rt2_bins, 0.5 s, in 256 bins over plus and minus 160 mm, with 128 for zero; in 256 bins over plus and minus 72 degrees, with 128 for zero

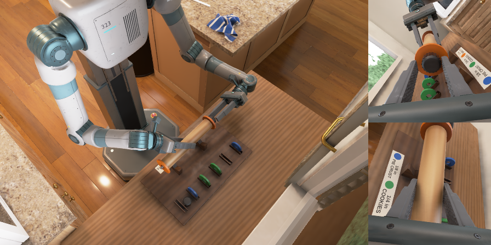R 492 -30 153, 34 68 -65, 88 1 47, 49. L 490 145 159, 2 -100 -2, -75 0 -67, 48. Base. Camera 839 -405 1248, -34 35 -87, 72 70 -1

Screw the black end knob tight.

0 134 128 86 128 128 128 177 136 143 140 174 166 168 159 128 128 128
